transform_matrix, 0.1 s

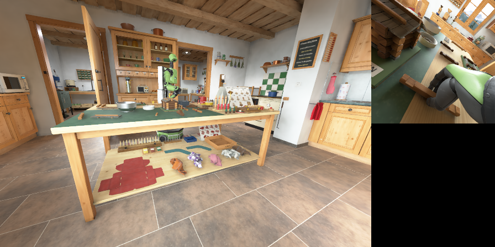R 398 -623 777, 0 0 -100, -69 -72 0, 15, tips 15 30 124, 24 60 125, 6 61 125, -10 41 58. Base. Camera 1222 -1992 988, -39 88 -27, 91 41 2
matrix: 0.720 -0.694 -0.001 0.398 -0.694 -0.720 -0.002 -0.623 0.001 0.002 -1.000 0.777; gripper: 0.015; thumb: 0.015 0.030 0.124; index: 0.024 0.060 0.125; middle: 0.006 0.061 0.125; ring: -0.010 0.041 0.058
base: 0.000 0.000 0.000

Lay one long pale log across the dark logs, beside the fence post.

matrix: 0.719 -0.695 -0.002 0.398 -0.695 -0.719 -0.003 -0.623 0.000 0.003 -1.000 0.790; gripper: 0.001; thumb: 0.017 0.045 0.120; index: 0.023 0.052 0.123; middle: 0.006 0.054 0.123; ring: -0.010 0.042 0.057
